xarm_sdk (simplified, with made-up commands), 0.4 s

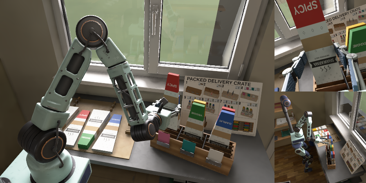R 409 -366 285, 93 -25 -27, -26 -96 0, 74. Base. Camera -342 -384 846, 82 18 -55, 21 -98 -1
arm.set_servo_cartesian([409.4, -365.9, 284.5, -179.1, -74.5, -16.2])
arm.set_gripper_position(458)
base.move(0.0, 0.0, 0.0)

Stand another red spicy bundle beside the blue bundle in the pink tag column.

arm.set_servo_cartesian([417.4, -366.0, 277.1, -179.2, -74.6, -16.0])
arm.set_gripper_position(437)
base.move(-0.1, 0.1, 0.0)
